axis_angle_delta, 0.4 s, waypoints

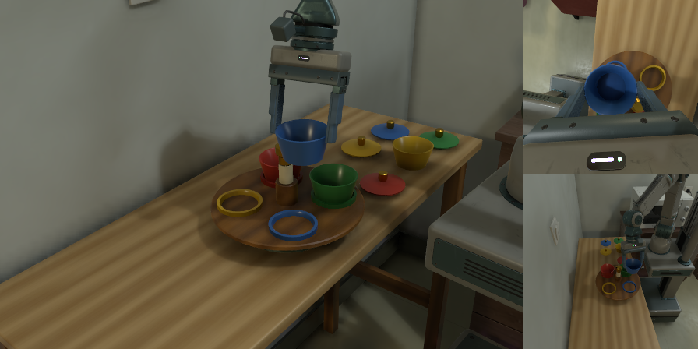R 325 344 217, -8 28 -96, 96 27 -1, 81. Camera -190 932 574, 63 -61 -48, -71 -70 -5

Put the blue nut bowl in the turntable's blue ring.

position: 0.4 2.4 -8.0; rotation: 0.11 0.07 0.99 2.7; gripper: 7.4
